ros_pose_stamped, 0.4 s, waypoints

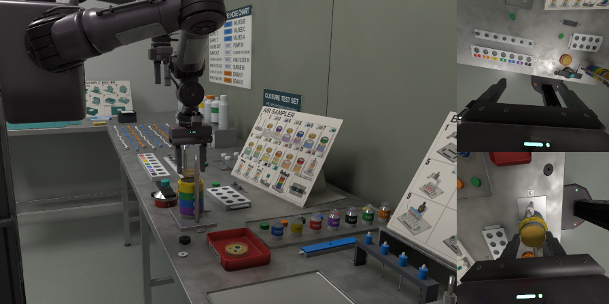R 396 -117 150, 0 0 -100, -100 8 0, 54. L 435 271 366, 0 0 -100, 0 -100 0, 110. Base. Camera 22 -1150 454, 42 88 -23, 90 -43 1
right_pose: {position: {x: 0.3959, y: -0.1168, z: 0.1501}, orientation: {x: -0.678, y: 0.735, z: 0.000, w: 0.001}}
right_gripper: {position: 0.0544}
left_pose: {position: {x: 0.4347, y: 0.2710, z: 0.3658}, orientation: {x: 1.000, y: 0.000, z: -0.001, w: 0.001}}
left_gripper: {position: 0.1100}
base: {forward: 0.0000, left: 0.0000, turn_left: 0.000}

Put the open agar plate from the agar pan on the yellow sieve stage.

right_pose: {position: {x: 0.3954, y: -0.1173, z: 0.1395}, orientation: {x: -0.678, y: 0.735, z: 0.000, w: 0.001}}
right_gripper: {position: 0.0518}
left_pose: {position: {x: 0.4346, y: 0.2712, z: 0.3658}, orientation: {x: 1.000, y: 0.000, z: -0.001, w: 0.001}}
base: {forward: -0.0002, left: 0.0001, turn_left: 0.000}
